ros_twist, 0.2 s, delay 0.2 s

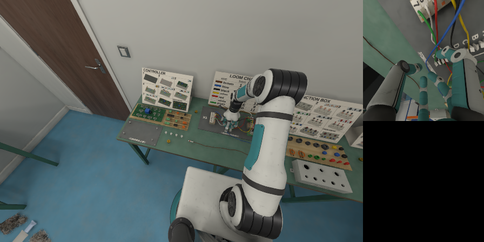R 578 3 948, -17 -7 -98, 7 -100 6, 20, tips 0 -18 147, 53 -17 146, 11 14 146, -10 15 147, -53 -17 147. Base. Camera 12 205 1760, 53 14 -83, 25 -97 0

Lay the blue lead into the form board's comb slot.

twist: {linear: {x: 0.000, y: -0.010, z: -0.078}, angular: {x: 0.00, y: -0.01, z: 0.11}}
gripper: {position: 0.020}
thumb: {thumb_x: 0.000, thumb_y: 0.000, thumb_z: 0.000}
index: {index_x: 0.000, index_y: 0.000, index_z: 0.000}
middle: {middle_x: 0.000, middle_y: 0.000, middle_z: 0.000}
ring: {ring_x: 0.000, ring_y: 0.000, ring_z: 0.000}
little: {little_x: 0.000, little_y: 0.000, little_z: 0.000}
cmd_vel: {linear: {x: 0.000, y: 0.000}, angular: {z: 0.00}}
